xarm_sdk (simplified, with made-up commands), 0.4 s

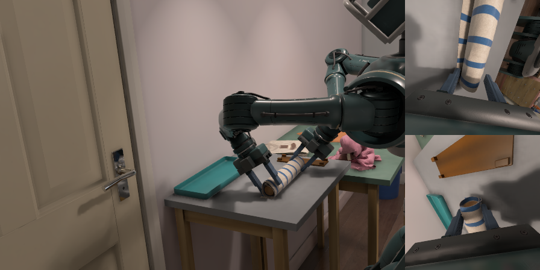R 384 -101 33, 63 10 -77, -77 -1 -64, 39. L 390 113 35, -52 -9 -85, -85 -1 53, 55. Base. Camera -193 1271 570, 56 -79 -27, -83 -55 -10
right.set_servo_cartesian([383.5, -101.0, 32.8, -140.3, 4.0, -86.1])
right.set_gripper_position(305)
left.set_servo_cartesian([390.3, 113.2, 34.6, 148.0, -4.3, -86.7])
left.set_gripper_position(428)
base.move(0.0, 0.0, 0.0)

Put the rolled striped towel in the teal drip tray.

right.set_servo_cartesian([383.5, -100.9, 32.9, -140.3, 4.0, -86.2])
right.set_gripper_position(213)
left.set_servo_cartesian([388.4, 113.5, 38.4, 148.0, -4.3, -86.8])
left.set_gripper_position(471)
base.move(-0.1, 0.1, 0.0)
